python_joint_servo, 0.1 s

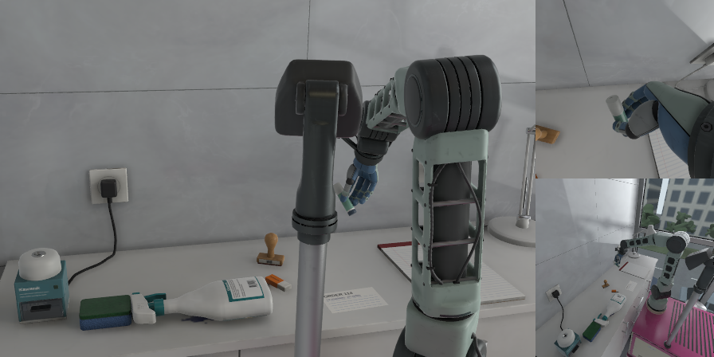R joints 48 -9 39 121 15 44 28, 713 -66 954, -8 44 -89, 76 -56 -35, 15, tips 13 26 104, 18 54 105, 3 53 105, -10 47 102, -23 50 92. Camera -467 427 1441, 91 -24 -33, -24 -97 2
arm.servo_j([0.844, -0.160, 0.683, 2.116, 0.259, 0.767, 0.488])
arm.gripper.move(0.015)
arm.move_thumb(0.013, 0.026, 0.104)
arm.move_index(0.018, 0.054, 0.105)
arm.move_middle(0.003, 0.053, 0.105)
arm.move_ring(-0.010, 0.047, 0.102)
arm.move_little(-0.023, 0.050, 0.092)

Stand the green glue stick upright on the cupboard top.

arm.servo_j([0.782, -0.146, 0.548, 2.143, 0.491, 0.751, 0.175])
arm.gripper.move(0.000)
arm.move_thumb(0.014, 0.039, 0.100)
arm.move_index(0.017, 0.045, 0.102)
arm.move_middle(0.004, 0.048, 0.103)
arm.move_ring(-0.010, 0.047, 0.101)
